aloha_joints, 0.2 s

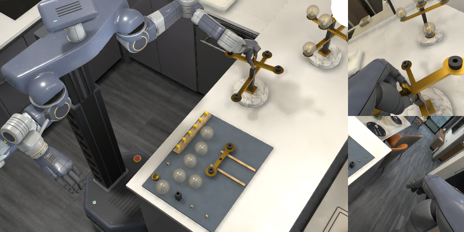R joints 91 86 -36 111 98 -105 12, 341 -369 392, 1 0 -100, 99 15 1, 96, tips 15 -12 123, 21 106 124, 4 106 125, -13 107 122, -28 104 102. L joints 77 87 -85 94 47 -100 113, 451 529 221, 21 5 -98, 14 -99 -2, 4, tips 16 -34 124, 15 -61 125, 7 -45 63, -10 -43 56, -22 -42 51. Torso joints 702. Base. Camera 1111 -613 1614, -43 41 -80, 76 64 -8
[1.350, 1.518, -1.484, 1.637, 0.823, -1.739, 1.966, 0.04, 0.016, -0.034, 0.124, 0.015, -0.061, 0.125, 0.007, -0.045, 0.063, -0.010, -0.043, 0.056, -0.022, -0.042, 0.051, 1.585, 1.502, -0.637, 1.932, 1.718, -1.826, 0.213, 1.00, 0.015, -0.012, 0.123, 0.021, 0.106, 0.124, 0.004, 0.106, 0.125, -0.013, 0.107, 0.122, -0.028, 0.104, 0.102, 0.702, 0.000, 0.000, 0.000]

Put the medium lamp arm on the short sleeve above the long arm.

[1.351, 1.473, -1.536, 1.637, 0.775, -1.704, 1.998, 0.00, 0.018, -0.053, 0.117, 0.019, -0.041, 0.117, 0.007, -0.045, 0.063, -0.010, -0.043, 0.056, -0.022, -0.042, 0.051, 1.585, 1.501, -0.638, 1.932, 1.717, -1.825, 0.213, 1.00, 0.015, -0.012, 0.123, 0.021, 0.106, 0.124, 0.004, 0.106, 0.125, -0.013, 0.107, 0.122, -0.028, 0.104, 0.102, 0.703, 0.000, 0.000, 0.000]
